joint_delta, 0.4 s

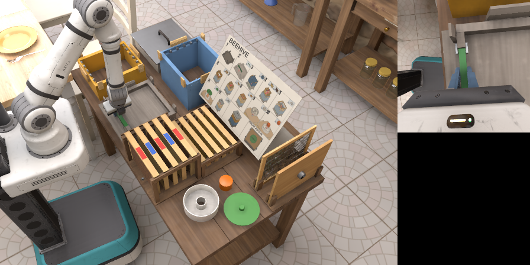R joints -14 42 142 106 23 -12, 343 157 55, -6 37 -93, 99 15 0, 15. Torso joints 520. Base. Camera 226 -966 1288, 26 56 -79, 91 -42 0

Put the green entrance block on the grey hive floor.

R500499500498500503513 B500500500
